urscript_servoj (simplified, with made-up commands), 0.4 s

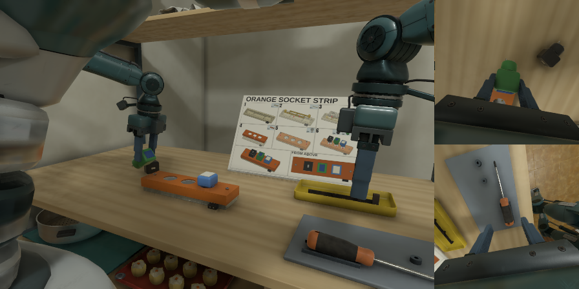R joints 61 94 -80 130 82 -72 -38, 292 -363 142, 1 6 -100, -97 24 1, 60. L joints 86 23 -108 77 83 -77 -46, 529 147 94, 3 17 -99, 98 -22 0, 45. Torso joints 455. Base. Camera -140 -244 281, 95 25 -20, 25 -97 1
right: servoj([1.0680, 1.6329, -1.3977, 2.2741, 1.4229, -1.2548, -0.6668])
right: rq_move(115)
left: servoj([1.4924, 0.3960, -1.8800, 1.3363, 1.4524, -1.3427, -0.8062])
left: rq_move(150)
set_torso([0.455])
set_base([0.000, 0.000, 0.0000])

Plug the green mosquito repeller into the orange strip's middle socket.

right: servoj([1.0710, 1.6345, -1.3943, 2.2761, 1.4272, -1.2598, -0.6672])
left: servoj([1.3032, 0.4879, -1.5770, 1.3435, 1.8324, -1.1008, -1.0748])
left: rq_move(173)
set_torso([0.454])
set_base([0.000, 0.000, -0.0001])
